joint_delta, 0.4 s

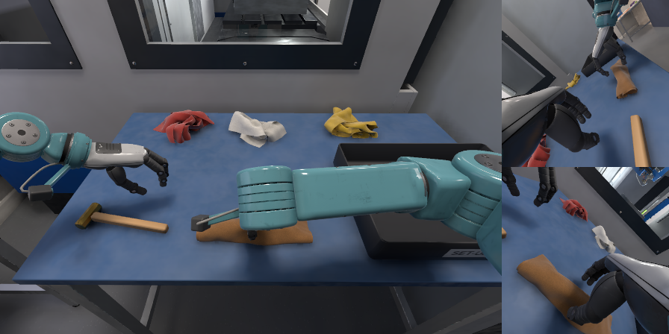R joints 90 16 -88 116 41 -99 95, 479 -3 50, 0 0 -100, 100 0 0, 56, tips 15 11 124, 21 83 125, 4 83 126. L joints 99 64 -96 99 124 -40 -49, 548 218 78, 11 -23 -97, -41 88 -25, 30, tips 15 -24 124, 21 -69 126, 4 -69 126. Torso joints 199. Base. Head 0 43. Camera 199 0 457, 73 0 -68, 0 -100 0

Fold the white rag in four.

R527520518525492486489500t500500500i500500500m500500500 L500500500500500500500499t500500500i500500500m500500500 B500500500 E500500
